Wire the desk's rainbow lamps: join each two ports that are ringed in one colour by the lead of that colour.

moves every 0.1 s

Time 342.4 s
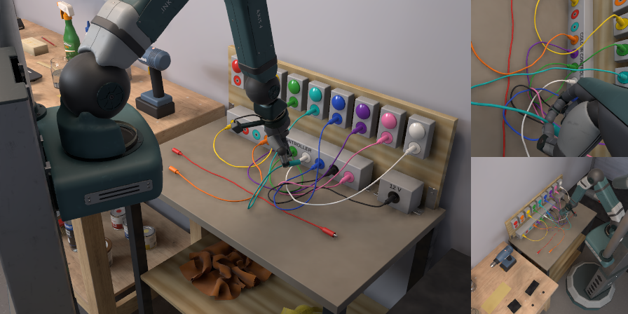C530 R530667528534587464506536593000t517537606i519552608m507545563e490528499

R459505553497486505500
R459506554496486505500
R460506555496486504500
R462506556496486504500
R463507556495486503500
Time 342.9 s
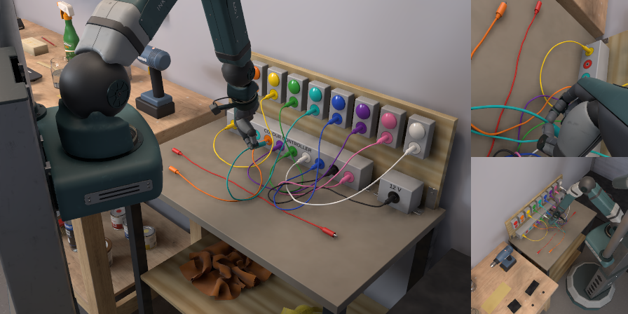C530 R510670555536587467480542589000t517537606i519552608m507545563e479533514

R463508555495486503500
R463507555495486502500
R464507555495486502500
R470509553495487501500
R481514550495488501500
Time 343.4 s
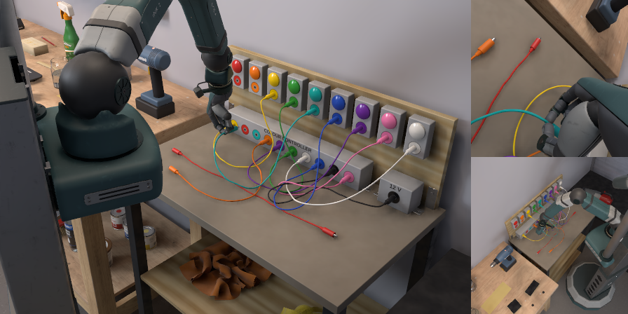C530 R493674583541585468458549576000t517537606i519552608m507545563e468545528

R497519540496491500500
R515522526498495499500
R527522513500498499500
R532521507
R529519507501500499500
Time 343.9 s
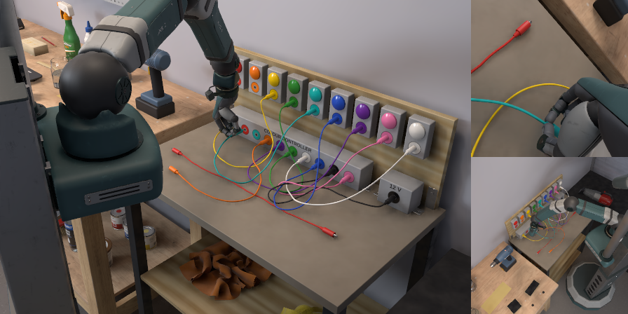C530 R500684596544584468451553570000t517537606i519552608m507545563e471564534

R523518508
R515514507
R508507503
Rt502508496i502491495
R500499500t501505498i501494497
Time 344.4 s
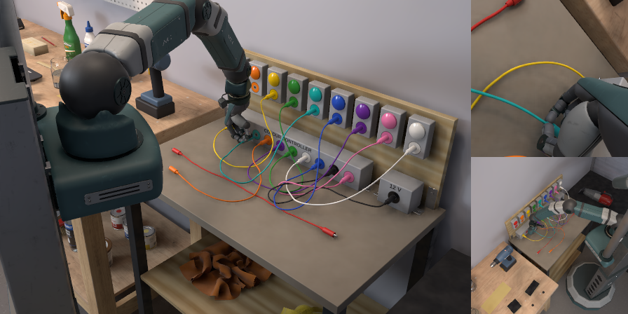C530 R507690598545583468452553570000t517537606i519552608m507545563e475573535

Rt501504498i501495497
R500500500500500500500
hold
R500500501499498500500
R500500503497497501500
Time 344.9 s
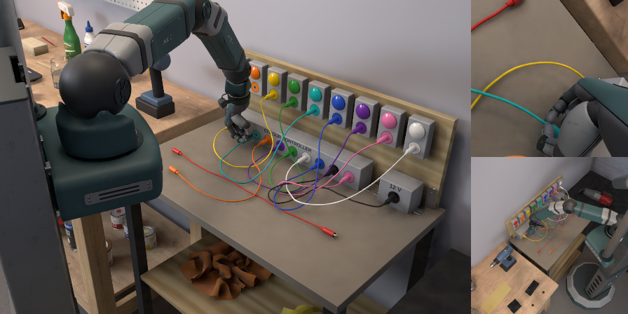C530 R507690598545583468451553569000t517537606i519553609m507545563e475573535

hold
hold
hold
R501499500500499500500
R501500500500498500500
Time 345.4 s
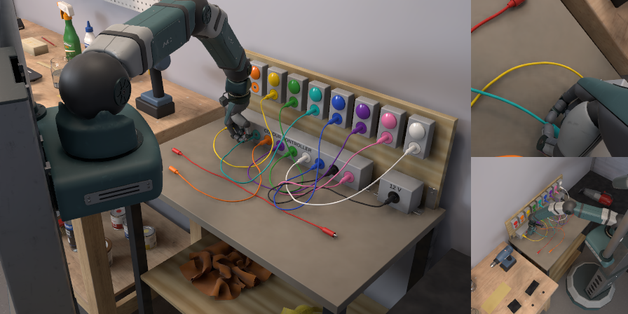C530 R507690599545583467449554567000t517537606i519553609m507545563e475575535

R502500501
R503500502
R504499503
R503500503500500500500
R502500502
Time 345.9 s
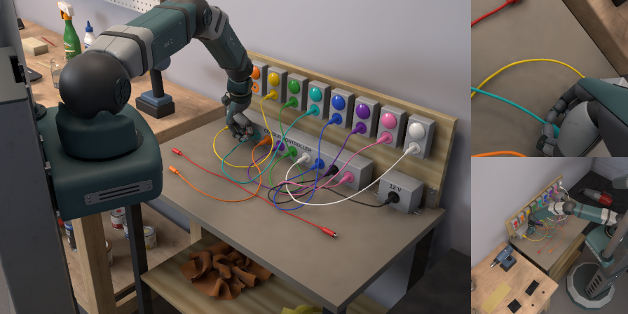C530 R509690600546583468449555566000t517536606i519553609m507545563e475577535

Rt501506498i501494496
Rt501507497i502493495
Rt501508497i502492495
Rt501510496i501490494
R502500503t501510495i500490494
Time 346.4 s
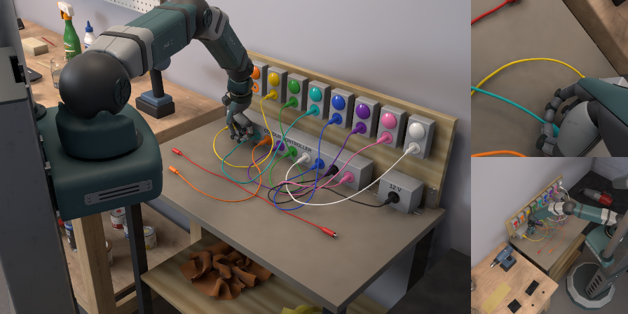C530 R509690600546583468449554566000t518537606i522552608m507545563e475577535

R503500504
R504500505t501511494i500490493
R506499506
R506499506
R507499507
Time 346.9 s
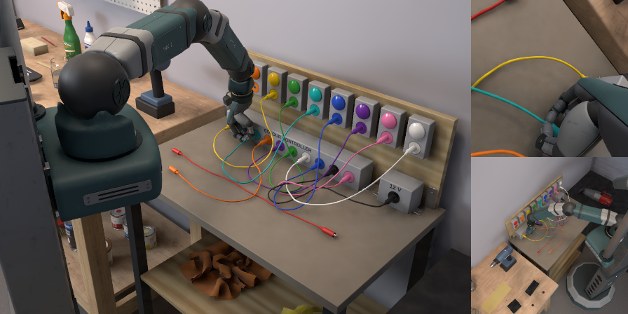C530 R510691601546583467449555566000t519537606i519552609m507545563e475580535

R507498507
R508498508
hold
hold
R502499502
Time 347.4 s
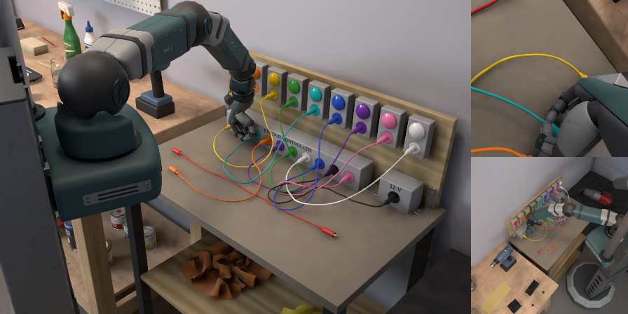C530 R510690602546583467449555566000t519537606i519552608m507545563e476582535

R500499500
R499499498
R498499498
hold
Rt501509496i502491494
Rt501506498i501494496
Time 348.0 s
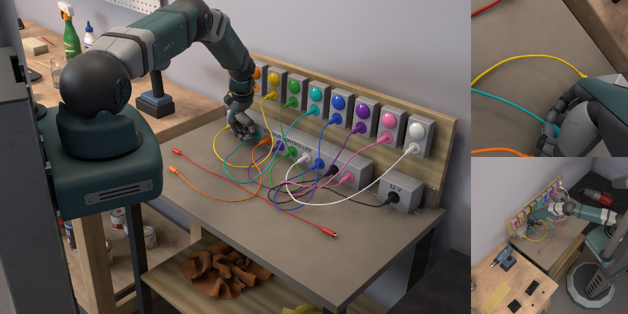C530 R510690601546583468449554566000t517537606i519552609m507545563e475579535

Rt501505498
hold
hold
R499500499
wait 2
Rt501506497
Rt501503498i500497497m500499502
Rt501498500i499505498m500499506
Rt501495500i499510499m499499509
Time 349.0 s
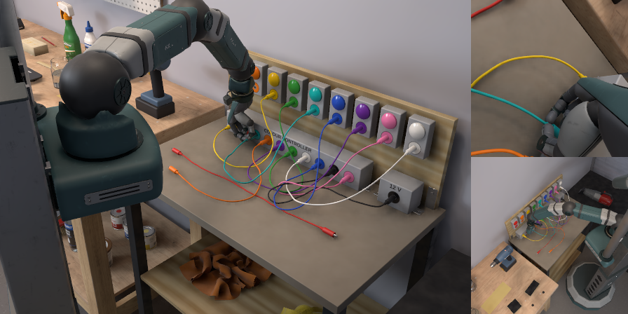C530 R510690601546583468449555566000t517536606i519554608m507544565e475579535

Rt501494501i499510500m499500505
Ri499506501m500500502
Rt500498500m500500502
hold
Rm500500502
Rm500500502
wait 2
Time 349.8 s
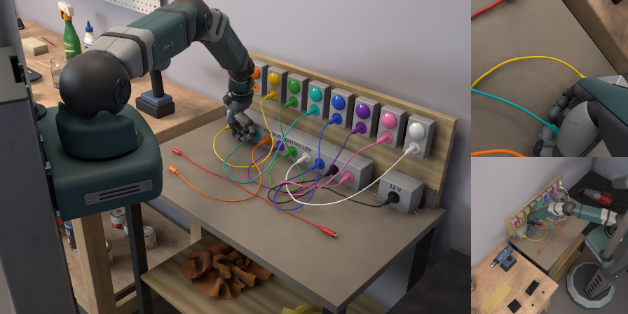C530 R510690601546583468449555566008t518531606i518564608m506543574e475579535

hold
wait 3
R494488500
R486475500
R476464496502504500500
R470464491504509501500
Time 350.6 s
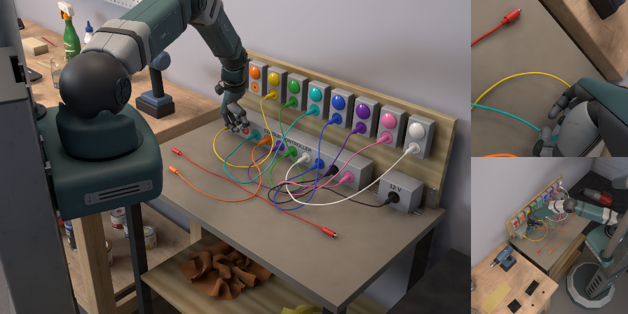C530 R503680600545584468451553569008t518531606i518564608m506543574e473569535

R471476491507518502500
R474491493510524503500
R477500494512527504500
R478501494513528505500
R477501493514528506500
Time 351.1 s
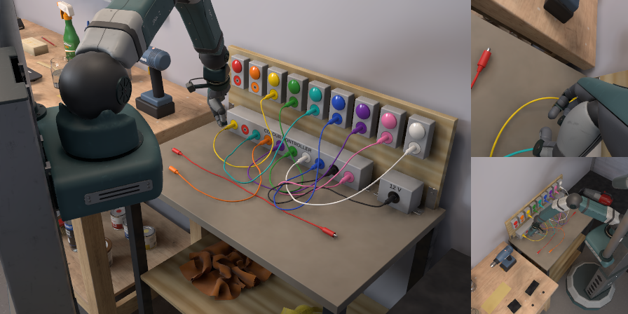C530 R489677597525592470484535592008t518531606i518564608m506543574e467552532

R477501492514527507500
R478502492514526508500
R478502493514526510500
R477502493514525511500
R478502492514525512500
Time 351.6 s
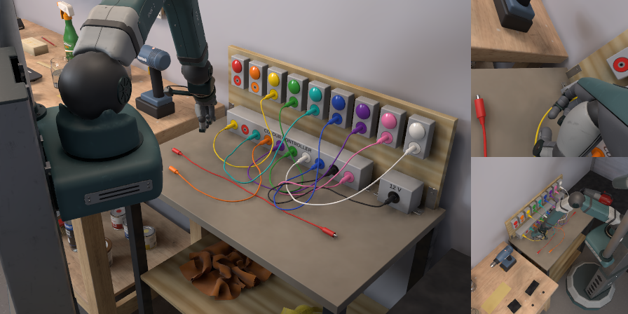C530 R477678593499599488525512596008t518531606i518564608m506543574e463545530

R478503491515524513500
R477503491515523514500
R477503491515523516500
R478504492515522517500
R479512493514519516500
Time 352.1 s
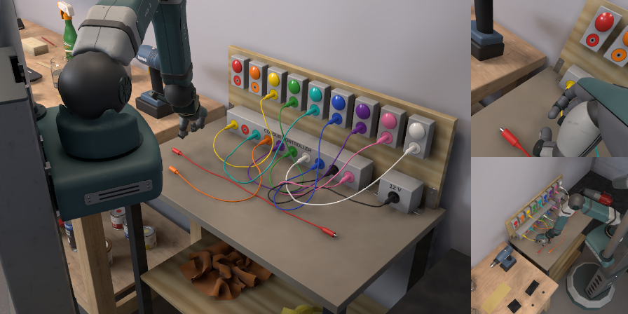C530 R465679590473594520560500580008t518531606i518564608m506543574e460545531

R480521495512515514500
R486528499507509509500
R492528502503503504500
R497519502
hold
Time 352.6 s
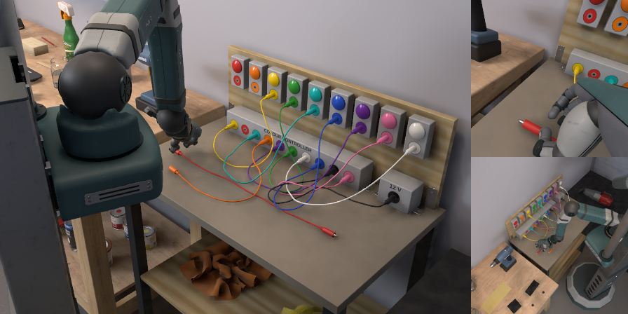C530 R460690591466588532568500573008t518531606i518564608m506543574e458558536

hold
hold
R501507500
R500514500
R500518499
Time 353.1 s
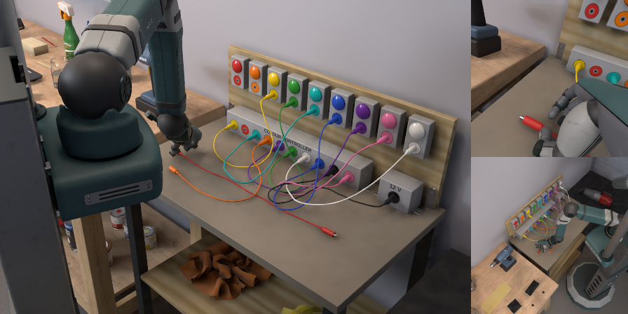C530 R460694590466589531568500573008t518531606i518564608m506543574e458561537

R500516499
R501510500
hold
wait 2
Rt500505500i501495500
hold
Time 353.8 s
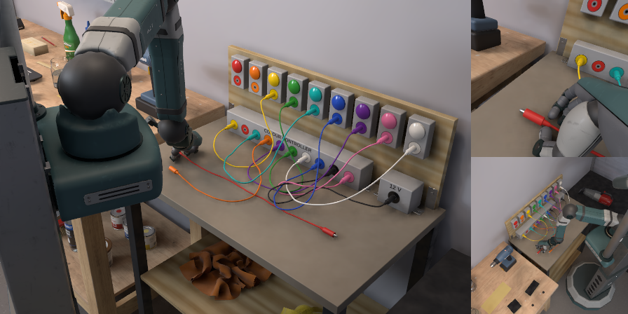C530 R460697590466589532568500573006t518531606i518562608m506543574e458565538

hold
Ri500495500
hold
Rt499497500i500496500
Ri500496500
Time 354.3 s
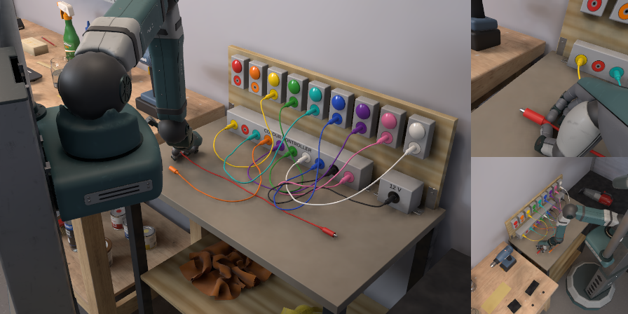C530 R460697591466589532568500573000t518535606i519555607m506543574e458565538

R499501499t499498500i500498500
Rt500503499i500498499m500500499
Rt500507498i501495497m500500497
Rt501510496i502493495m500500497
Rt501509496i502492496m500500497
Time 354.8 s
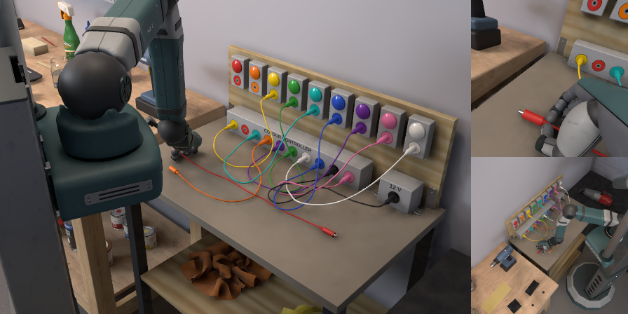C530 R460697590466589531568500573000t518536605i520553607m506543571e458565538

R500496500t501509496m500500497
R499488499t500507497i498494497m500500497
R498482498i496496498m500500497
R497480497t501504499i496497499m500500497
R497484498m500500497
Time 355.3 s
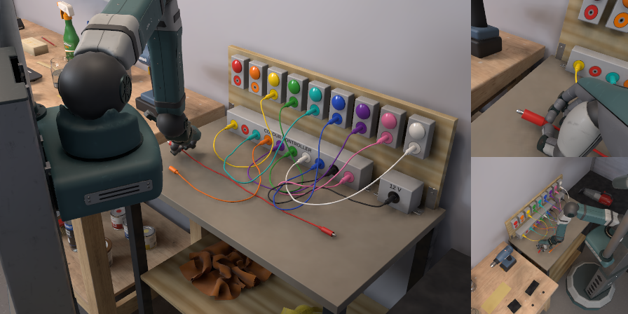C530 R459691589466588532568500574000t517537606i519552608m506544567e458559537

R498492499500500500500m500500497
Ri501495498
Rt501505498m500501498
R500500500
hold
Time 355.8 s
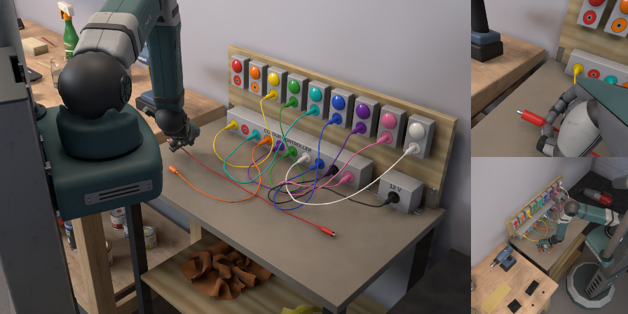C530 R459689589465588532568500574000t517536606i519552608m506544563e457557536

R501491500499503503500
R503475502498508508500
R506462504496514513500
R510459505495519517500
R515468506494523518500t501507497i501495497
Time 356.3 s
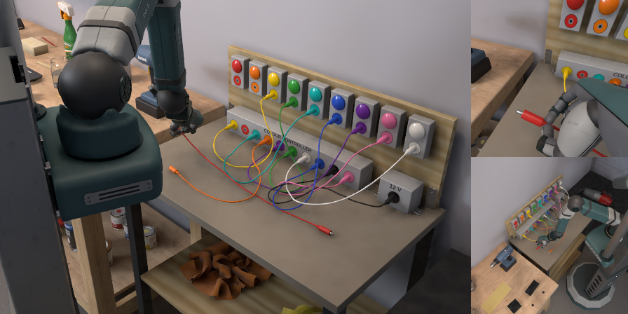C530 R460676591457584535578515560000t517536606i519552608m506545563e457545531

R519485507493524518500t501506497
R522498507493525518500
R524505507493526517500
R525507507493526516500t502507497i501494496
R525507507493527515500t502508496i501493495
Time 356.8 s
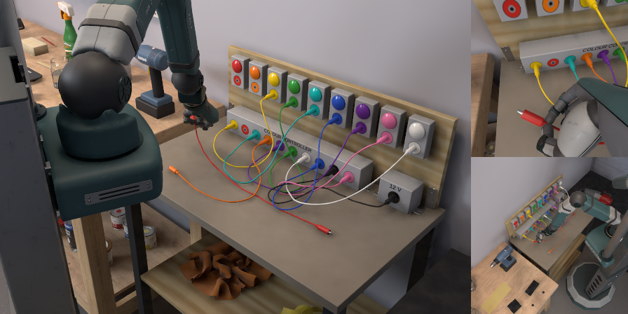C530 R471674595451574546587546518000t517536606i519552608m506545563e462543528

R524507507493527515500t502509495i502492495
R524507506493528514500t502510495i502491495
R524507506493528513500t502511494i502490494
R523506507493528512500
R523506507493529511500
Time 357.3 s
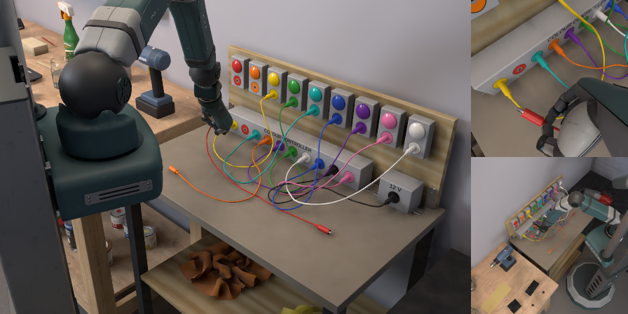C530 R482677599460570560570565471000t517537606i519551608m506544563e466548530

R523506507493529511500
R522512509493525508500
R520521511495518506500
R518527513497510503500
R516525513499504501500
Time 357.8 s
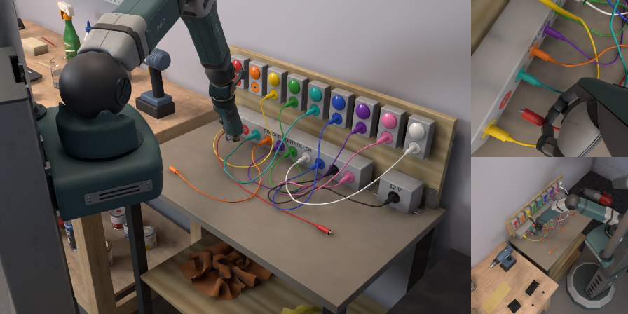C530 R493686605475572565544568442000t517537606i520551608m506544563e471560533

R511517509
R505508504
R502502501t501510495i501492495m500501500
Rt502511494i502491494
Rt502510495i501492495
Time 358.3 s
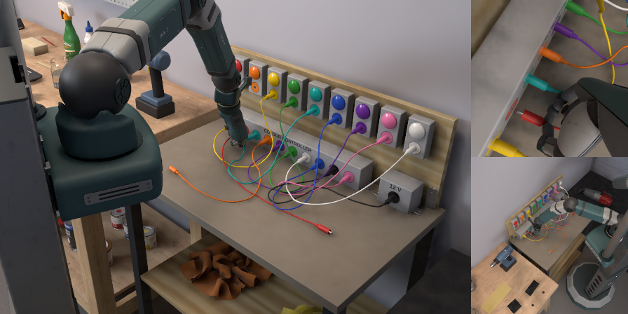C530 R496690607475572565544568441000t517537606i520551608m506545563e473567535

Rt502511494i501491494
Rt502508496i502494496
Rt502506498i501496498
R499501502t501506497i500495497
R499502504501501500500t501507496i499494496
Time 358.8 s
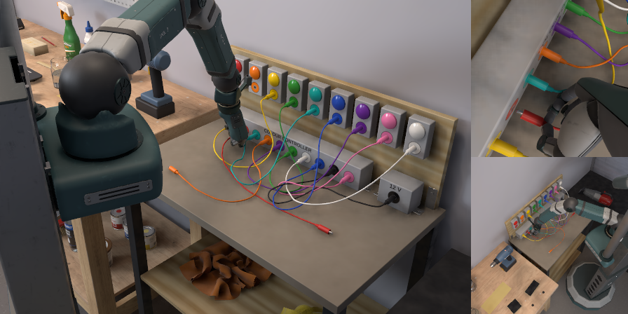C530 R496690608475572565544568441000t517537607i520552608m506545563e472567535

R499503504t501506497i500495497
hold
hold
hold
R500501500501501500500
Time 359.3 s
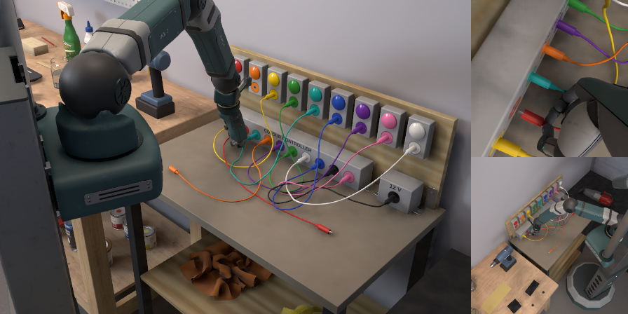C530 R496691609476571566543569441000t516537607i519552608m506545563e472568535

R500501499501502500500
R501501500501501500500
R502500502
R503500503
R503499503
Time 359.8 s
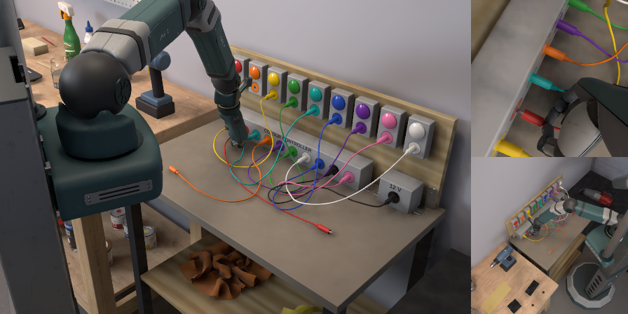C530 R497691609477571567542569442000t516537607i519552608m506545563e472568535

R504498501t502507497i501494497
R504497499t502508496i501493496
R503497499i502492495
Rt503510495i502491495
R502499501500500500500t503511494i502490494
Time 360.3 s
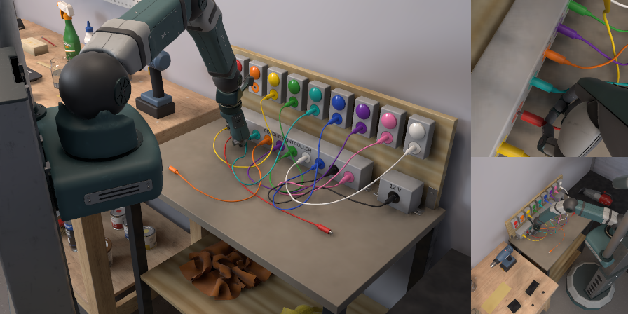C530 R498691609477571567542569441000t516537607i519552608m506545563e473568535

hold
hold
R502499502
R503498503
R504498504
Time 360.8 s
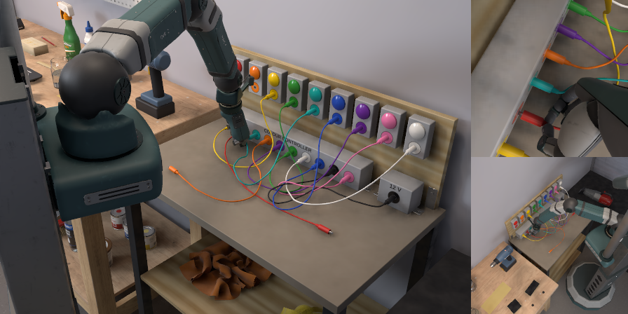C530 R498690609477571567542569441000t516537607i519552608m506545563e473568535

R505499505
R506499506
R506499506
R506498507
R506498507
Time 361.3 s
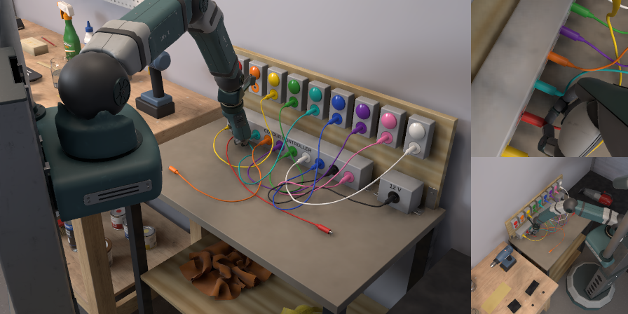C530 R499691610478571567542569441000t515537607i519552608m506545563e473569535

R507498508
R507498508
hold
R505498507
R502498504
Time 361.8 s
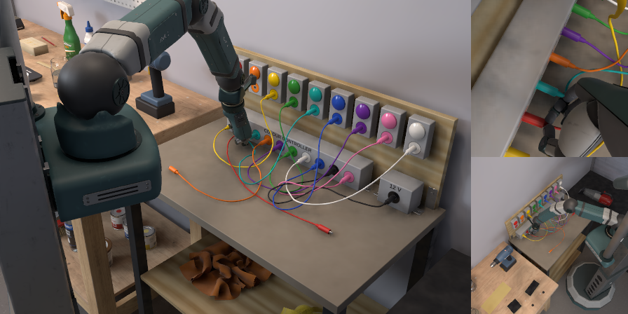C530 R500691610478571567542569441000t514537607i519552608m506545563e474570535

R500498501
R498499500
R498499500
R499499500
hold
hold
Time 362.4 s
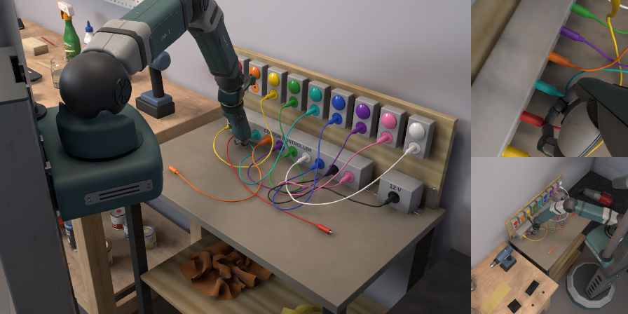C530 R499690610478571567542569441000t516537607i520552608m506545563e473569535

Rt502510494i501492494m500499501
Rt502504497i500499497m500499505
Rt501497499i498508499m500500507
Rt500493501i496510500m500499509
Rt500492502i497510501m500499507
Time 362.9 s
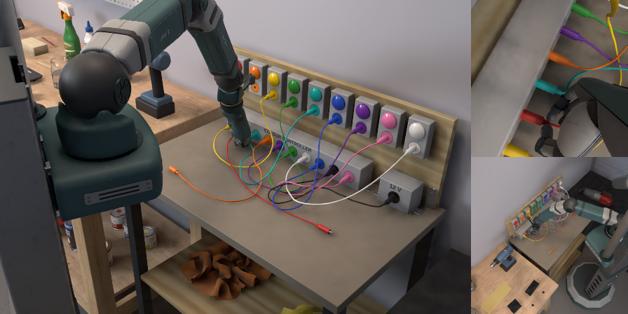C530 R499690610478570567542569441004t517533607i518560608m506544572e473569535

Rt500496500i498507500m500500502
Rm500500501
hold
hold
hold
R500489491i499500500
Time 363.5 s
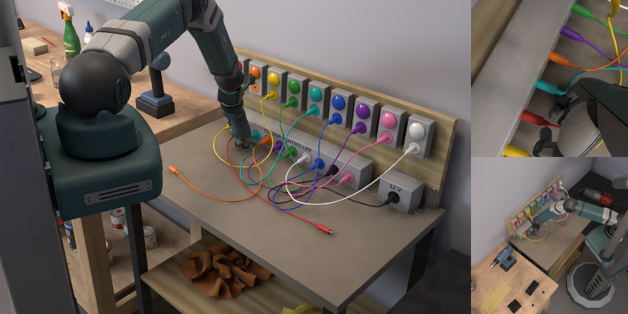C530 R499690610477571567542569441009t517530606i517565607m507543574e473569535

R498478482i499499500
R492468472501496499500
R484467466502491497500i500498500
R480477469504483494500
R479492475505476491500
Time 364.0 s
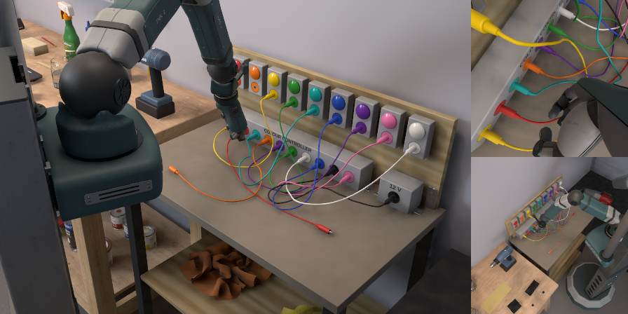C530 R494677597472569566552569450008t517530606i518564608m507543574e472549528

R480501478506472489500
R480502479506472488500
R479502479505473487500
R478501480505473487500
R478502480505473486500
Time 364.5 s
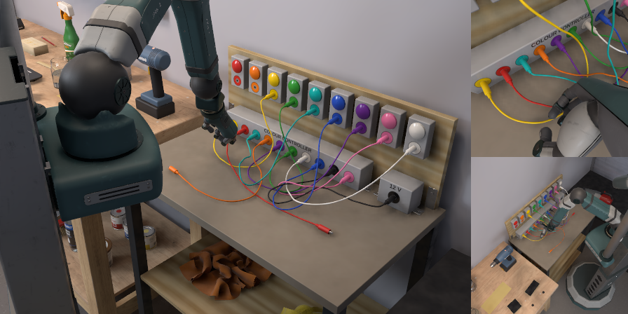C530 R483678585457571556581557489008t518530606i518564608m507543574e469543526

R478502480505474485500
R478501480505474484500
R477501480505475484500
R477501480505475483500
R476501480505476483500
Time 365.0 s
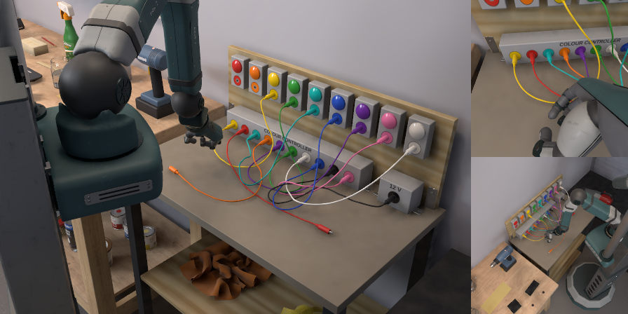C530 R472679574456579542589531534008t518530606i518564608m507543574e466543527

R476501479505476482500
R476503479505477482500
R477511483504479484500
R479519487504483487500
R485526494503489492500
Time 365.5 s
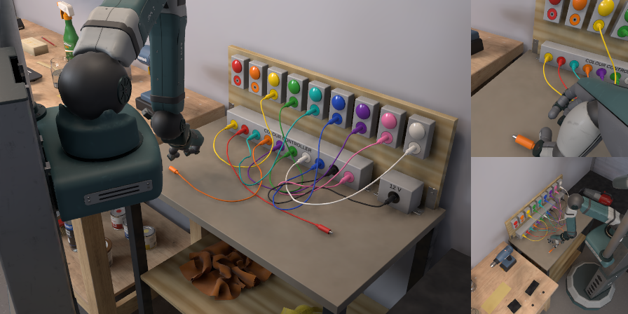C530 R462683564466588534574503567008t518530606i518564608m507543574e462550532

R492528500
R497519502
hold
hold
hold
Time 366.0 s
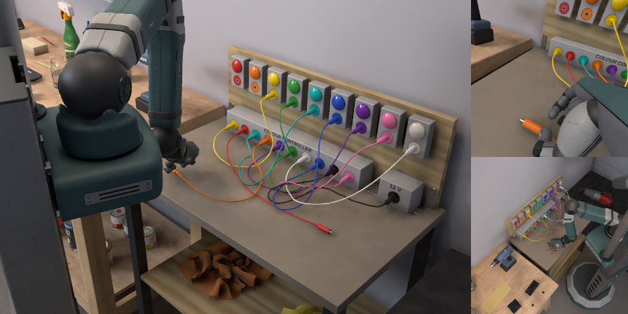C530 R460691564467588534571500570008t518530606i518564608m507543574e461559536

R500507500
R500514500
R500517500
R500515500
R500509500
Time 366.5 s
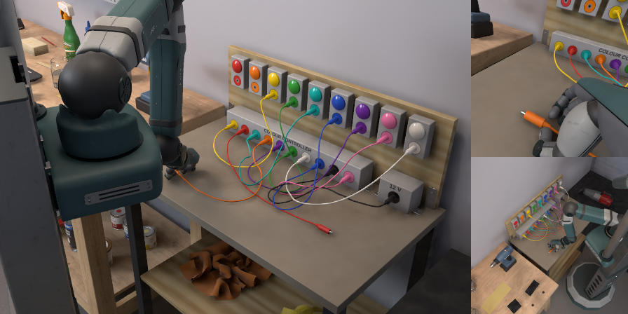C530 R460697564467588534571500570008t518530606i518564608m507543574e462565537

hold
hold
Rt500504499i501496499m500500499
Rt500507497i501493497m500500497
Rt501509496i502491496
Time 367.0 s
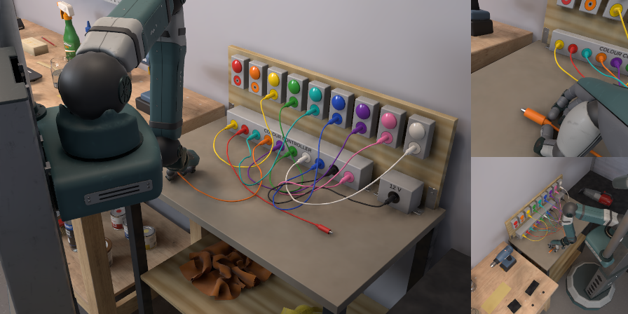C530 R460697564467588534571500570001t518535604i519558605m507543572e462565538

R499493499t501508497i501493497m500500497
R498484498m500500497
R497480497500500500500t500502500i500498500m500500497
R497482497t500499501i500499501m500500497
R498489498t499500501i500498500m500500497
